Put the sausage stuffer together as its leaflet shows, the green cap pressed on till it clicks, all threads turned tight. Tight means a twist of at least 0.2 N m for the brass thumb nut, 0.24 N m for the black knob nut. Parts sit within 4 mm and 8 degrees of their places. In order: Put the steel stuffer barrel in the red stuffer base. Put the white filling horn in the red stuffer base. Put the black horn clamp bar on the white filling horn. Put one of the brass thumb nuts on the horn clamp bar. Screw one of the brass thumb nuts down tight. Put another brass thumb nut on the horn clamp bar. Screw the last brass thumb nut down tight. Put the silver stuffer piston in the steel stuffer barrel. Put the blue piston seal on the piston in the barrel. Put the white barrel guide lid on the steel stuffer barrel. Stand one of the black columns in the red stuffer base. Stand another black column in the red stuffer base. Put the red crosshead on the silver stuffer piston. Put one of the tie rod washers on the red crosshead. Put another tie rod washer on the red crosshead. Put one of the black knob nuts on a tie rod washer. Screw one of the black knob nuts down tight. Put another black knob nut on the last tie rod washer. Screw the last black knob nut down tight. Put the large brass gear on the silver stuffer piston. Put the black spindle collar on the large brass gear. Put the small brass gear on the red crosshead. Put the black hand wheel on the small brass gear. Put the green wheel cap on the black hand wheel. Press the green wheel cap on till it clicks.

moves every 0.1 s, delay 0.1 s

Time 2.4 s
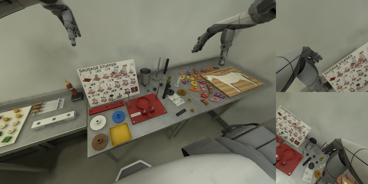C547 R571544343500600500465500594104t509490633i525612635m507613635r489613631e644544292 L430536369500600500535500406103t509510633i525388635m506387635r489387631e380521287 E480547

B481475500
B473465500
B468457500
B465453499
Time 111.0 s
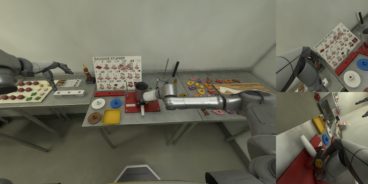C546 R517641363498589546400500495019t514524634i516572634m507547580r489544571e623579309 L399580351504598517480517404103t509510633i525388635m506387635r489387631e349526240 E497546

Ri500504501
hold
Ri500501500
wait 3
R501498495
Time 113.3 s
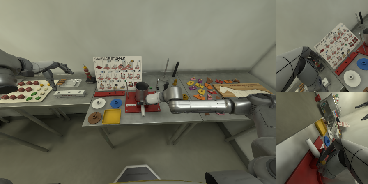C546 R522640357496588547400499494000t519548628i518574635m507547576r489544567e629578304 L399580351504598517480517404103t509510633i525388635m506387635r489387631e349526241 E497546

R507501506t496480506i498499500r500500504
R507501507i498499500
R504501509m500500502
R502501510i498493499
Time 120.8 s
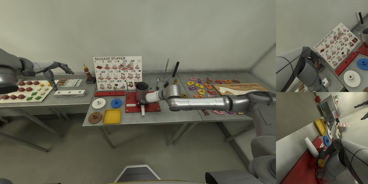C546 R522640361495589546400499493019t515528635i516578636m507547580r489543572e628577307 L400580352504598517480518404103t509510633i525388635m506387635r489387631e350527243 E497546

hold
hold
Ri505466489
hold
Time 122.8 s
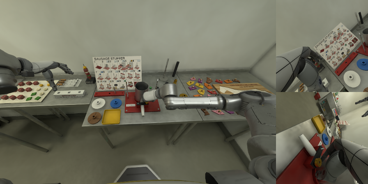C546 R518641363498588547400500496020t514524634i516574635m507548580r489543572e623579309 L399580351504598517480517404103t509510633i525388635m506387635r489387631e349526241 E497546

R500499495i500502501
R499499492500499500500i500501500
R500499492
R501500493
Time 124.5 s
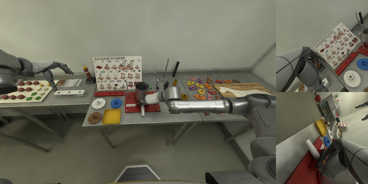C546 R522640357497588547400499494000t518545630i517572635m507547576r489543569e628579304 L399580351504598517480518404103t509510633i525388635m506387635r489387631e349526241 E497546

hold
R504501504m499500502
R502500506i499495499
R502500507i499493499
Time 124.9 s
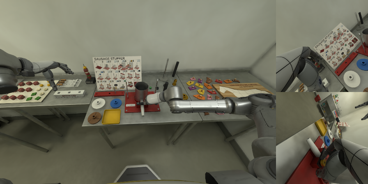C546 R522641358496588547400499494018t515528634i517579636m506547580r489543571e628578305 L399580352504598517480518404103t509510633i525388635m506387635r489387631e348526241 E497546

R503500508i499492499
R503500510i498492499
R504501511i498491499
hold
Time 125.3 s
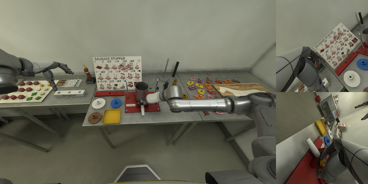C546 R522640359496589546400499493018t515528634i518577636m506547580r489543571e628577306 L399580352504598517480518404103t509510633i525388635m506387635r489387631e349526242 E497546

Ri497491499
Ri497490498
Ri497490498
R505501511i497490498
R505501512i497489498
R506501513
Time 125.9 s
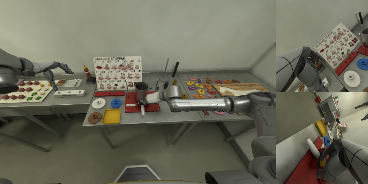C546 R522641359496589546400499492017t515528634i518575636m506547580r489543571e628577307 L399580352504598517480518404103t509510633i525388635m506387635r489387631e349527243 E497546

R506501515i497489498
R506501516
Ri496488498
hold
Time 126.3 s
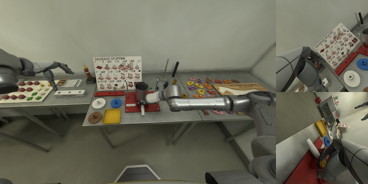C546 R522641359495589545400499492016t515528634i517574636m506547580r489543571e627576308 L399580352504598517480518404103t509510633i525388635m506387635r489387631e349527243 E497546

hold
Ri497488497
Ri497488497
R507502512i499482496
R508501507i500479496
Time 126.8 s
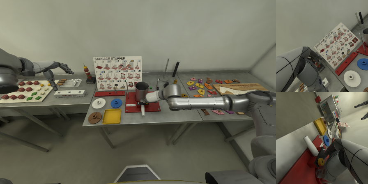C546 R522641362496588546400499493020t515528634i514581637m506547580r489543571e627576306 L400581352504598517480517404103t509510633i525388635m506387635r489387631e349527241 E497546

R507499501i500478495
R506499500i501477495
Ri502475494
R506500501i502474493
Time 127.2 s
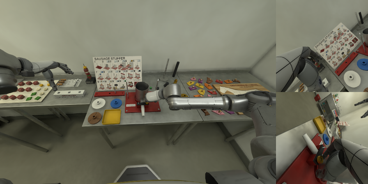C546 R522641362497588547400499494019t515528634i515581636m506547580r489543571e627577306 L400580351504598517480518404103t509510633i525388635m506387635r489387631e349526241 E497546

Ri503472493
Ri503472492
R506500500t500497500i503474493
R502500500t500496500i503475492
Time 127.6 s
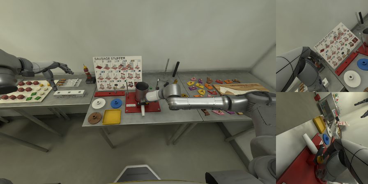C546 R522641362497588547400499495019t515528634i515579636m506547580r489543571e627577306 L400580351504598517480517404103t509510633i525388635m506387635r489387631e349526240 E497546

R497499501i503475492
R494499502
R494499501
R496498500i501484495
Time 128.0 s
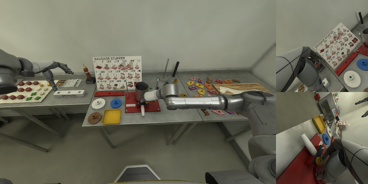C546 R518641363497588547400500495017t514524634i517568633m506547580r489543571e623579308 L400580351504598517480517404103t509510633i525388635m506387635r489387631e349526240 E497546

R499498499i500489497
R501498499i500493498
Ri500496499
Ri499498499
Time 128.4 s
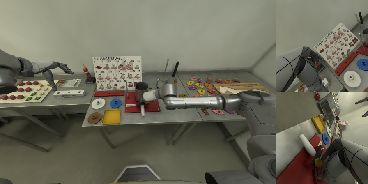C546 R517641363497588547400500495015t514524634i517565633m506547580r489543571e623579309 L399580351504598517480517404103t509510633i525388635m506387635r489387631e349526240 E497546

Ri499501500
Ri499503501
Ri498504501
Ri498505501
Ri500508501m499500500
R500499498i501507501
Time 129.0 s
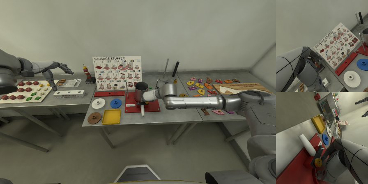C546 R517641364497588547400500495019t514524634i516572634m506547581r489543571e623579309 L399580351504598517480517404103t509510633i525388635m506387635r489387631e349526240 E497546

R500499494i501505501
R500498491
R501498491
R502499493i500501500
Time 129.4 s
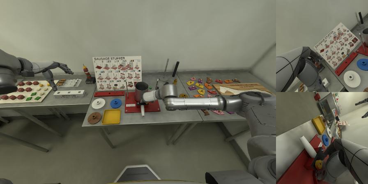C546 R517640361497588547400500495021t514524634i517576635m506547581r489543571e623580308 L399580351504598517480517404103t509510633i525388635m506387635r489387631e349526240 E497546

R501500491
R501500488i499501500
R501500491m501500500
hold
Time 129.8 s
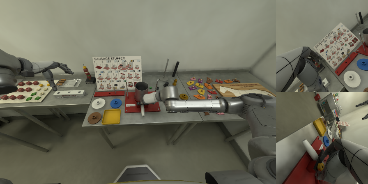C546 R517641358497588547400500495022t514524634i517578635m506547581r489543571e624581306 L399580351504598517480517404103t509510633i525388635m506387635r489387631e348526241 E497546

Ri499500500
hold
Rt500501500
R501499498t501504500i500496500
R502499498
R508499499
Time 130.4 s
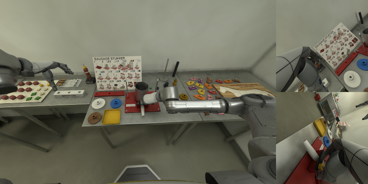C546 R518641357497588547400500495018t515527634i517575635m507547580r489543571e625581306 L399580351504598517480517404103t509510633i525388635m506387635r489387631e349526241 E497546

R513499499t501513497i501487497m500500497r500500498
R514499499t500499500i500499500m500500499r500500501
R512500500t500507499i501490498m500500499r500500499
R510500501500500499500t499494502i500498500m500500502r500500501
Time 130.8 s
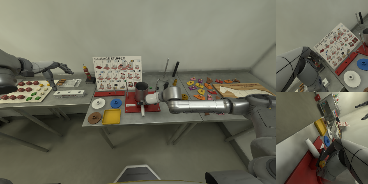C546 R522640357497588547400499495014t516532633i516578636m507547579r489543571e628579304 L399580351504598517480517404103t509510633i525388635m506387635r489387631e349526241 E497546

Ri499494499
R505500504t499495501i499493499m500500501
R503501505i500491499
R503500507i500489499
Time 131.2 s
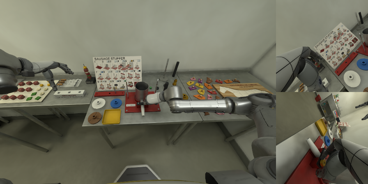C546 R523640358497588547400500494019t515528634i516580636m507547580r489543571e628578305 L399580351504598517480518404103t509510633i525388635m506387635r489387631e349526241 E497546

R503500508i500488498
R504500509i499486498
R505501510i499485497
Ri500484497
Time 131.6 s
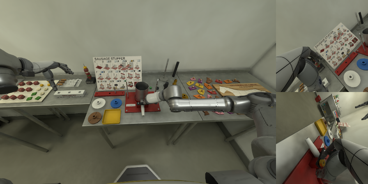C546 R522640359496589546400500493019t515528634i516581636m507547580r489543571e628577306 L399580352504598517480517404103t509510633i525388635m506387635r489387631e349526242 E497546

Ri500482496
Ri501480496
Ri501479496
Ri501478495
R507500507i501477495
R507500508i502476494
R508500509i502475494
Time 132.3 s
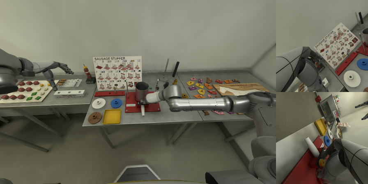C546 R522640359496589546400500493019t515528634i516580636m507547580r489543571e628577306 L400580352504598517480518404103t509510633i525388635m506387635r489387631e349526242 E497546

R508501510i502474494
Ri502473493
Ri502471493
Ri503470492
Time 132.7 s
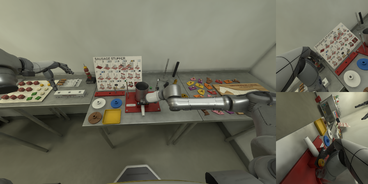C546 R522640360496589546400499492018t515528634i516579636m507547580r489543571e628577307 L400580352504598517480518404103t509510633i525388635m506387635r489387631e349526242 E497546

hold
Ri504469491
R510500509i504468491
R510500510i504467490
R511501511i505467490
R511501512
Ri505466490
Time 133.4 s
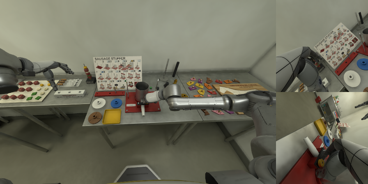C546 R522640361496589546400499492018t515528634i517579636m507547580r489543571e628576307 L400580352504598517480518404103t509510633i525388635m506387635r489387631e350527242 E497546

hold
Ri502466489
hold
R512501510
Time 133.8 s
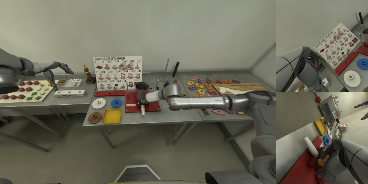C546 R522640361495589546400499492018t515528634i515578636m507547580r489543571e628576308 L400580352504598517480518404103t509510633i525388635m506387635r489387631e350527243 E497546

Ri505466489
hold
R511502503
R510501500i506465488
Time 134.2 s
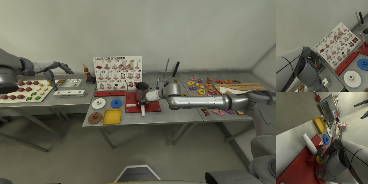C546 R523640363497588547400500494015t515528634i516573635m507547580r489543571e627576306 L400581351504598517480517404103t509510633i525388635m506387635r489387631e349526240 E497546

hold
hold
hold
hold
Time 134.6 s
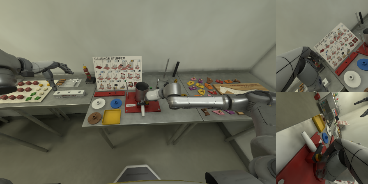C546 R523640364497588548400500495015t515528634i516573635m507547580r489543571e627576306 L400580351504598517480517404103t509510633i525388635m506387635r489387631e350525240 E497546

R504502497t500498500i505472490
R500502501t499496500i504475491
R499501503i504478491
R499501503i503482493
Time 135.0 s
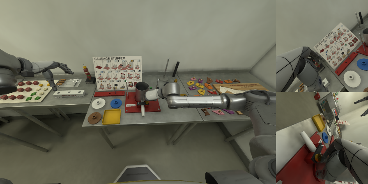C546 R521640365498588547400500495014t514525634i517563632m507547580r489543571e625577308 L400580351504598517480517404103t509510633i525388635m506387635r489387631e349526240 E497546

R499500502i502489495
Ri498508503
Ri497514506
R499500500i497519507
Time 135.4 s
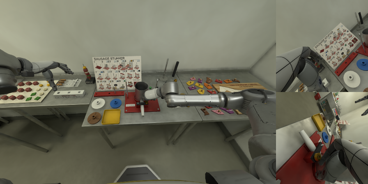C546 R520640367498588547400500495012t514524634i518558630m507547580r489543571e623576309 L399580351504598517480517404103t509510633i525388635m506387635r489387631e348526240 E497546

Ri497519505
Ri499513502
hold
Ri500502500
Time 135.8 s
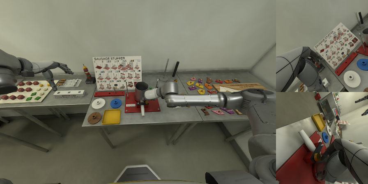C546 R520641367498588547400500495021t514524634i516577635m507547580r489543571e623577309 L399580351504598517480517404103t509510633i525388635m506387635r489387631e349526240 E497546

hold
R501499499
R500499498
R497498496
R494498493
R494499490
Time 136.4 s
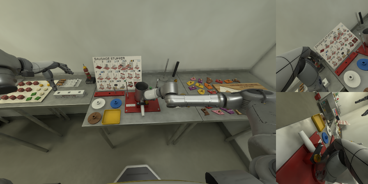C546 R519640365498588547400500495022t514524634i516577635m507547580r489543571e623577309 L399580351504598517480517404103t509510633i525388635m506387635r489387631e348526240 E497546

R496499489
R499499488
R501500488
R502500487
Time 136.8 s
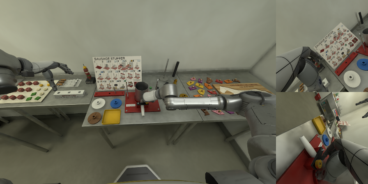C546 R517640361498588547400500495022t514524634i516577635m507547580r489543571e623580308 L399580351504598517480517404103t509510633i525388635m506387635r489387631e349526240 E497546

R501500487
R501500491
hold
R500499498
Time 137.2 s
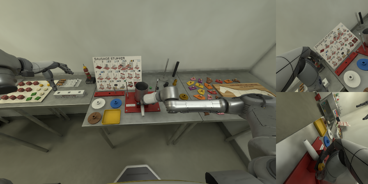C546 R518641357498588547400500495022t514524634i516577635m507547580r489543571e624581306 L399580351504598517480517404103t509510633i525388635m506387635r489387631e348526241 E497546

R500499499
Rt501503500i500499500
R501499499500501501500t501504500i500496500
R502499498t501510498i501492499m500500499r500500499
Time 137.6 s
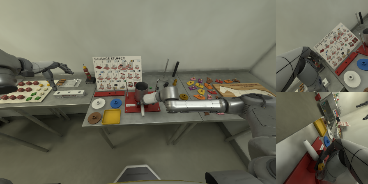C546 R518640357498588547400500496017t515527634i516575635m507547580r489543571e624581306 L399580351504598517480517404103t509510633i525388635m506387635r489387631e349526241 E497546

R507499499t500501500i500499500m500501500r500500501
R513500500t500499500i499500500m500500501r500500501
R514500500t501509498i501491498m500500499r500500499
R512499499t500501500i500499500m500499500r500500499
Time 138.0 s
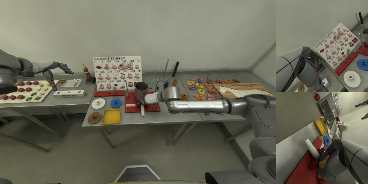C546 R521640357497588547400499495015t515531634i516577636m507547580r489543571e627580304 L399580351504598517480517404103t509510633i525388635m506387635r489387631e349526241 E497546

R509500500t500507499i501488498m500500498r500500498
Rt499493501i500494499m500500501r500500501
R505501502i500491499
R505500504t499494501i500490499
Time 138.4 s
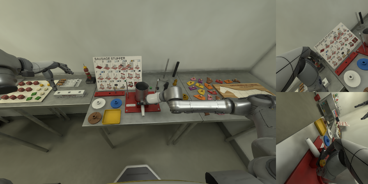C546 R523640358497588547400499495019t515529634i516582636m507547580r489543571e628579304 L399580351504598517480517404103t509510633i525388635m506387635r489387631e349526241 E497546

R504500505i501487498
R504500506i501485498
R504501507i501483497
R504501508i500482497
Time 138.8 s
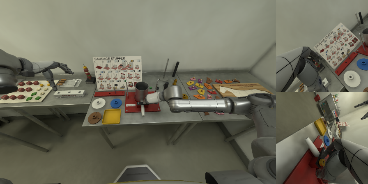C546 R522640359496588547400499494020t515528634i517581636m507547580r489543571e628578305 L399580351504598517480518404103t509510633i525388635m506387635r489387631e349526241 E497546

Ri500481497
Ri500480496
Ri500480496
Ri501479495
Ri501478495
R507500508i502477495
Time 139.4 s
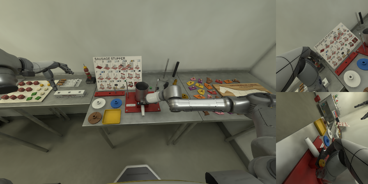C546 R522640359496589546400499494019t515528634i516579636m507547580r489543571e628578305 L400580352504598517480518404103t509510633i525388635m506387635r489387631e349526242 E497546

R508500509i502476495
R508500510i502475494
R509500510i502474494
R509501510i502473493
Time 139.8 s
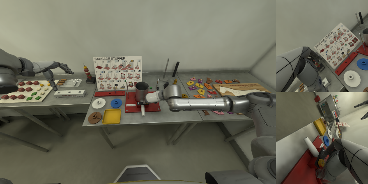C546 R522640360496589546400499493019t515528634i516579636m507547580r489543571e628577306 L400580352504598517480518404103t509510633i525388635m506387635r489387631e349526242 E497546

Ri502472493
Ri502470492
Ri503469491
hold
R510500509i505468490
R510500510i505467490
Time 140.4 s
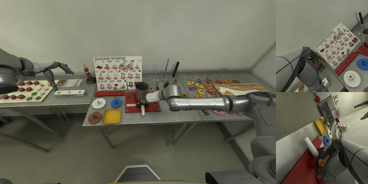C546 R522640360495589546400499493019t515528634i516579636m507547580r489543571e628577307 L400580352504598517480518404103t509510633i525388635m506387635r489387631e349527242 E497546

R511501511i504466490
R511501510i503467489
hold
Ri505466489
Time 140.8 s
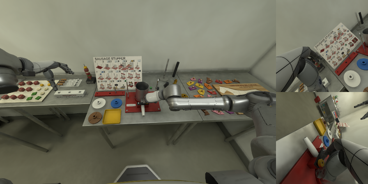C546 R522640361495589546400498493018t515528634i516578636m507547580r489543571e628577307 L400580352504598517480518404103t509510633i525388635m506387635r489387631e350527242 E497546

hold
hold
R512500511
hold
hold
R512501512
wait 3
